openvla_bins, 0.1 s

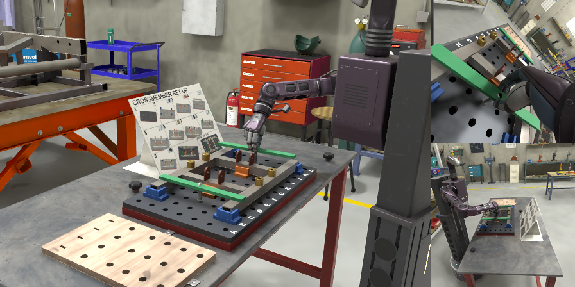R 138 14 1584, -4 95 31, -53 24 -81, 19, tips 11 23 104, 19 54 105, 6 55 106, -8 36 47, -18 35 43. Base. Camera 588, 3 -95 -31

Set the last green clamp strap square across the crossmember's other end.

129 129 129 128 129 129 13 128 128 128 128 128 128 128 128 128 128 128 128 128 128 128 128 128 128
